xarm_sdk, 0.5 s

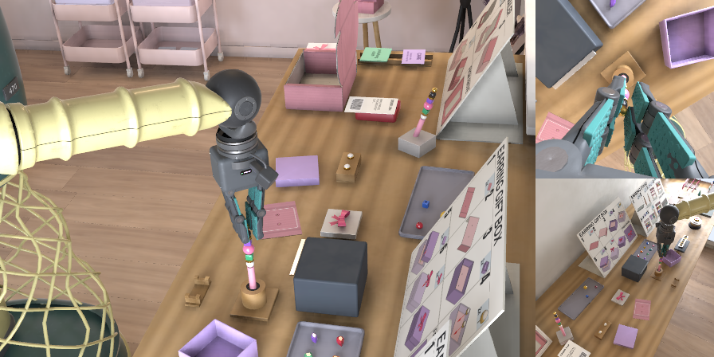R 764 -331 182, 0 -1 -100, -85 -52 0, 11. Camera 1055 -1343 945, -20 82 -54, 98 19 -8
arm.set_servo_cartesian([764.0, -330.8, 182.0, 179.9, -0.4, -58.3])
arm.set_gripper_position(87)

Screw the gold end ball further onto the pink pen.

arm.set_servo_cartesian([763.1, -330.9, 182.5, 179.8, -0.3, -58.5])
arm.set_gripper_position(216)
